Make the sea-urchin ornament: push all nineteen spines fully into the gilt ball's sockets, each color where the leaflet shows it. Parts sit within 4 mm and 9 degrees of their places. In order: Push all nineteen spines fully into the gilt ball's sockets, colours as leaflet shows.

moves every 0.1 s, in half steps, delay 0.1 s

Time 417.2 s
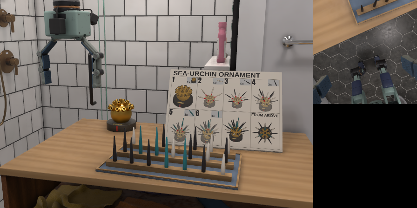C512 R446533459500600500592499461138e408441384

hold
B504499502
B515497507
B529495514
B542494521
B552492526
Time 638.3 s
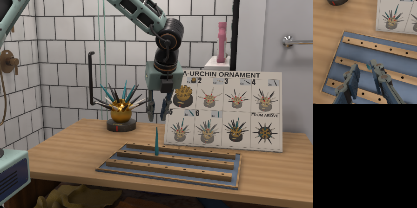C512 R503563498489586549598501522026e439455448

R505504488
hold
hold
hold
R498514504
R497532508
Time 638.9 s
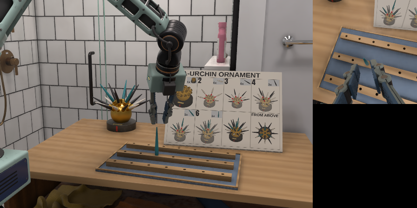C512 R503564497490587549598500521026e440455447

R496552514499498501500
R496568517
R495574518e528532528
R493570517e527532527
R495558515e523528520
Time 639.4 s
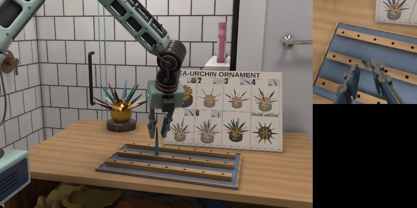C512 R502580501488587548597501522026e447463454

R497548511500500500494e521522514
R497536508e517518509
R500524506e510512508
R500512503
hold
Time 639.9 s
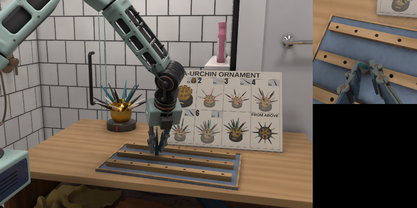C512 R501590504488587548597501522020e451467456

hold
R500500500500500500480
R500500500
hold
hold
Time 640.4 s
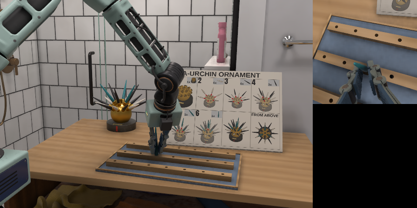C512 R501591504488587548597501522011e451467456

hold
hold
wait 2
R500484500
R500468500
R500448500
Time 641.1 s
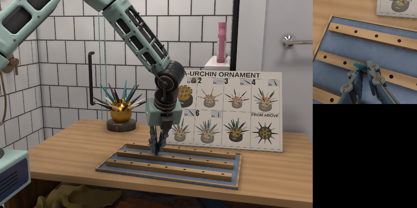C512 R501587504488587548597501522011e449465456

R500432503
R495420515
R488414532
R479418554
R474428572501498499500
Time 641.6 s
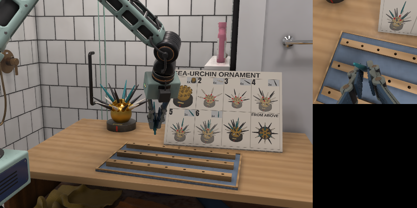C512 R499566510488587548597501522011e439457453

R470440586
R467452589501498501500
R464460594501496501500
R464466597
R464472597501498499500e480512537
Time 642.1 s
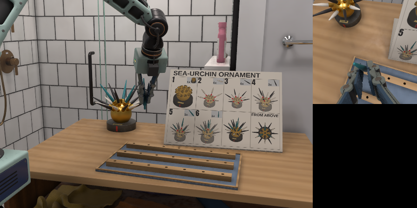C512 R489553534487587548597501525011e432456458

R462474599501498499500
R462476599501496499500
R462478599
R464482600503498500500
R462484601501498501500
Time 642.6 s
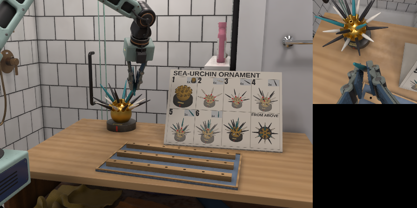C512 R479547561486587547596500527011e428462470

R462492599500498500500
R461500600501498499500
R462510599504498499500
R467520592503498500500
R472530576
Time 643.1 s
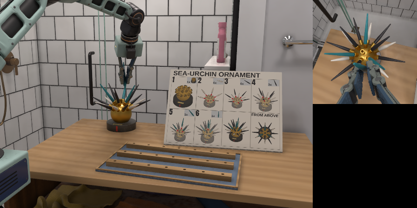C512 R469548587485587546596501529011e428476484

R478538563
R486534542
R493528522
R498514510
R500506503
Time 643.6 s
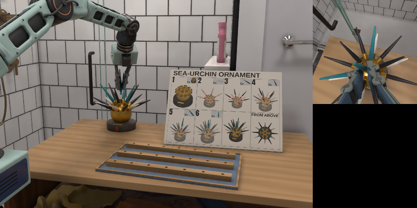C512 R465556597485587547596500529011e429486491

hold
hold
R500508500
R500516500500500503500
R500516500
R500510500499500501500
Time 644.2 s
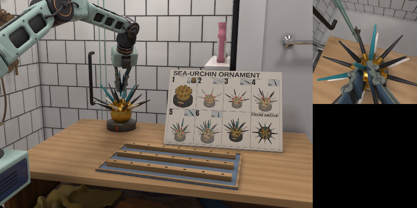C512 R465558597484587547596502529011e429487491

R499510499
R500512500
R500514500
R500516500e494506505
R500518500
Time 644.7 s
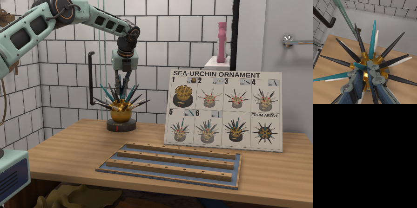C512 R465561597484587547596502529011e429488492

R500518500
hold
hold
hold
R500504500500500500510
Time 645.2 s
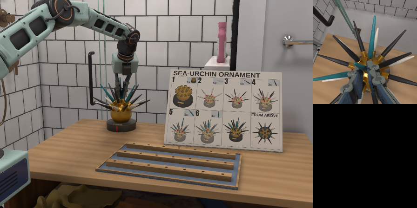C512 R465564597484587547596502529011e429489492

R500504500500500500509
hold
hold
R502492496
R503478489
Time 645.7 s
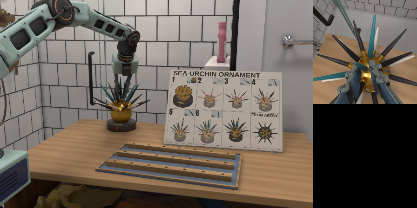C512 R465564597484587547596502529020e429488492

R507460481500500500506
R510446472
R512434465
R515422457
R511418447
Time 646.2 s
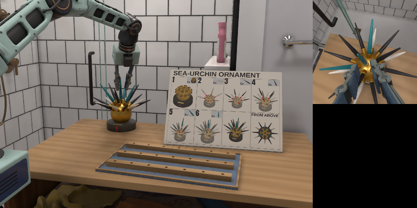C512 R467553591484587547596502529026e428481487

R506422435
R497436422
R485452411
R475468404e460428429
R471480402e460436429
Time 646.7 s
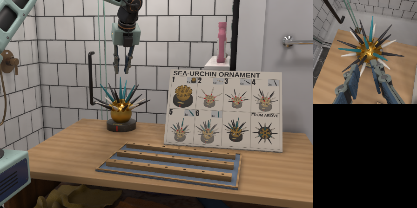C512 R467534570484586548596502529026e421458468

R472490409e465448432
R473496422
R479498441
R485500457
R490500474
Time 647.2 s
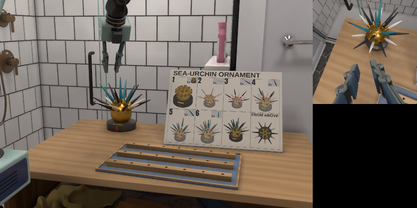C512 R460531549484586548596501529026e414448452

R495500488
hold
hold
hold
hold
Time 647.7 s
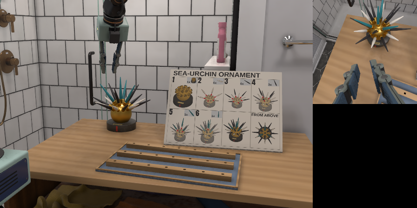C512 R459531547484587547596502529026e414447451

hold
hold
hold
hold
hold
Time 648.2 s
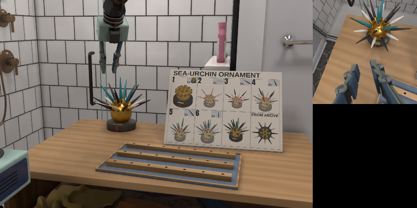C512 R459531547484587547596502529026e414447452

hold
hold
hold
hold
hold
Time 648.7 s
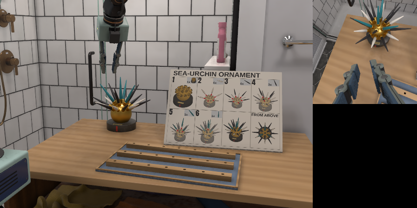C512 R459531547484587547596502529026e414447452

done
